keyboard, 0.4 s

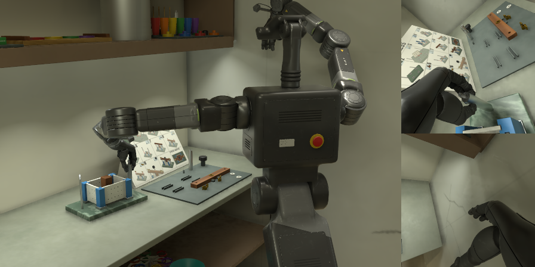R 303 107 2054, 0 100 0, -18 0 98, 96, tips 15 -12 123, 21 106 124, 4 106 125, -13 107 122, -28 104 102. L -299 569 1741, 1 100 7, -46 7 -89, 8, tips 15 -35 124, 24 -61 125, 6 -55 125, -10 -43 56, -22 -42 51. Base. Camera 1515, 0 24 97, 100 1 0

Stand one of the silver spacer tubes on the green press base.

L> f15 x8
